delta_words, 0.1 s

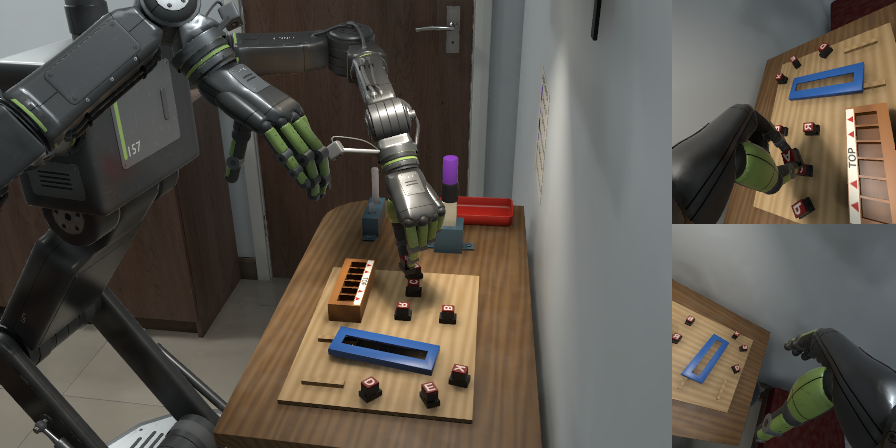R -87 301 737, 0 100 0, 93 0 -37, 96, tips 15 -12 123, 21 106 124, 4 106 125, -13 107 122, -28 104 102. L 87 540 958, 0 100 0, -33 0 94, 5, tips 15 -33 124, 16 -60 125, 7 -45 63, -10 -43 56, -22 -41 51. Base. Camera 625, -2 44 90, 100 5 0

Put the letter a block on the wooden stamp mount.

R up 1t500500500i500500500m500500500r500500500 L left 16 near 3 cw 19 close 5t503473488i505526488m500501500r500501500l500500500 B500500500
